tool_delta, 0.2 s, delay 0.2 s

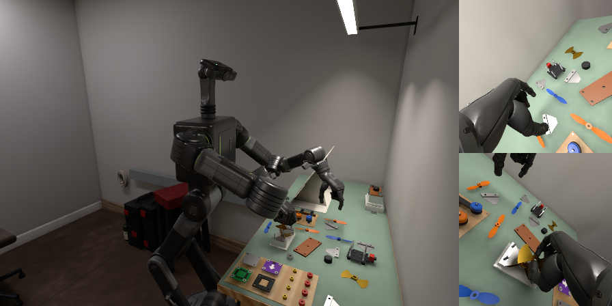R 220 539 894, 0 100 0, 86 0 -50, 3, tips 18 34 106, 18 59 108, 6 45 62, -10 42 56, -22 41 51. L 436 481 970, 0 100 -1, -67 0 74, 44, tips 15 -6 125, 15 -87 126, 6 -44 74, -10 -40 66, -22 -39 59. Base. Camera 1463, 0 25 97, 100 0 0

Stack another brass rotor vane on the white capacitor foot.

R500500508500500500497t500504498i501494497m500500500r500500500l500500500 L500500500500500500500t500499500m500500500l500499500 B500500500
